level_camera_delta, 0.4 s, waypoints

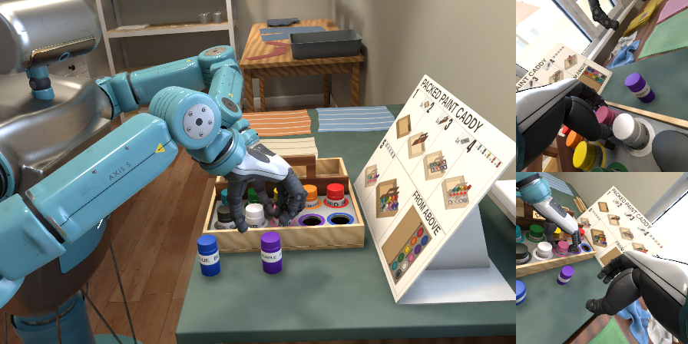R -20 354 589, -4 99 9, 90 0 44, 47, tips 15 16 124, 21 78 125, 4 78 125. L 14 447 768, 18 98 -10, -80 20 56, 35, tips 15 -21 124, 21 -71 125, 4 -70 125. Base. Camera 518, -3 42 90, 100 7 0

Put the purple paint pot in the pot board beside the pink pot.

R500500500500500500501t500500500i500500500m500500500 L500495501500500500503t500500500i500499500m500497500
